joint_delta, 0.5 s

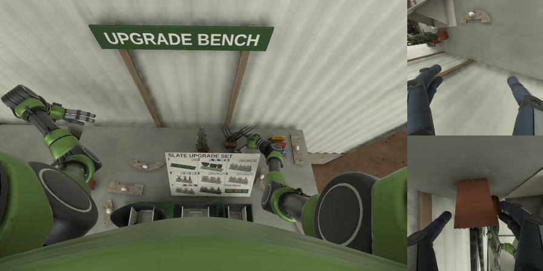R joints 21 7 50 88 -54 133, 501 -160 60, 13 88 -46, -99 15 -1, 86, tips 0 -52 146, 12 51 147, -12 51 147. L joints 48 33 69 7 -94 -138, 505 565 276, 12 -64 -76, 13 77 -62, 119, tips 0 69 145, 12 -68 146, -12 -68 147. Torso joints 813. Base. Camera 95 3 997, 43 1 -90, 2 -100 0

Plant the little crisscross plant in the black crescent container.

R492501495508507495493t500504500i500497500m500496500 L500500500500500500499t500499500i500500500m500501500 B500500500
